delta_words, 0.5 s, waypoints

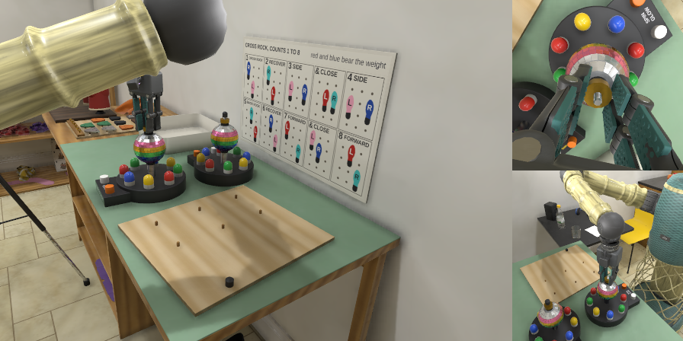R -294 282 961, -1 100 0, -90 -1 43, 25. Camera 1305, 2 39 92, 100 -5 0

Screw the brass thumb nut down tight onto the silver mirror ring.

R right 0 cw 60 close 4
